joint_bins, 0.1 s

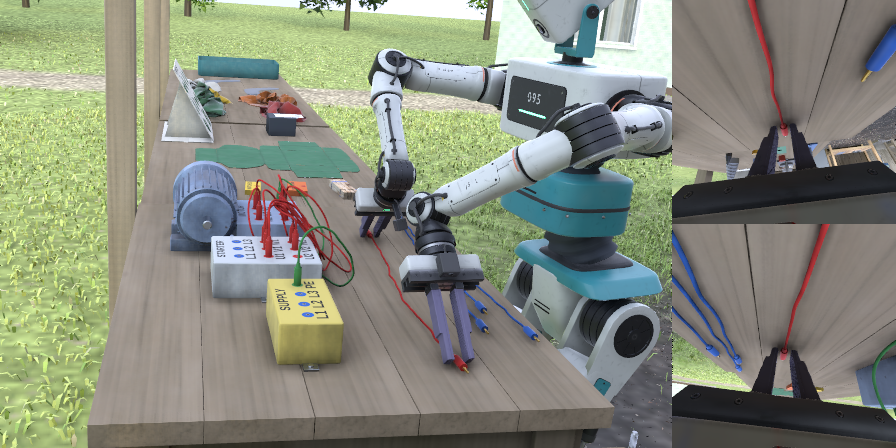R joints 98 10 -130 95 95 -97 -1, 391 -234 837, -9 -71 -70, 99 -13 0, 22. L joints 96 35 -128 92 66 -92 -32, 488 403 837, 6 71 -70, -100 9 0, 22. Torso joints 351. Base. Camera 1062 1375 1369, -33 -90 -29, -94 32 7

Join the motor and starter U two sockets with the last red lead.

128 128 128 128 128 128 128 1 128 128 128 128 128 128 128 1 128 128 128 128
